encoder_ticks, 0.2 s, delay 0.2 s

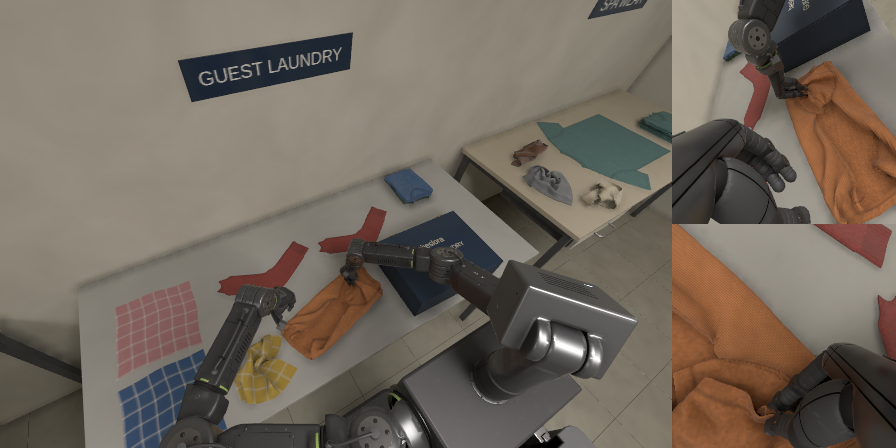R joints 59 14 -81 57 62 -71 27, 539 -73 43, -51 -16 -84, 80 25 -54, 0, tips 13 34 104, 18 44 106, 3 40 106, -11 38 102, -24 40 92. L joints 76 67 -81 112 92 -61 -20, 465 228 253, -6 12 -99, -46 88 14, 22, tips 13 -22 104, 18 -56 105, 3 -56 105, -11 -57 102, -23 -59 92. Torso joints 826. Base. Camera 86 314 1116, 54 -34 -77, -49 -87 5
2723,2207,1124,2694,2755,1246,2357,0,13,34,104,18,44,106,3,40,106,-11,38,102,-24,40,92,2907,2811,1129,3327,3100,1359,1821,22,13,-22,104,18,-56,105,3,-56,105,-11,-57,102,-23,-59,92,826,0,0,2048

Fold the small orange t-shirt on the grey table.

2727,2169,1128,2625,2759,1259,2326,0,20,76,72,14,16,90,5,25,96,-11,39,102,-23,40,92,2907,2811,1129,3328,3099,1359,1822,22,13,-22,104,18,-57,105,3,-57,105,-11,-57,102,-23,-58,92,826,0,0,2048
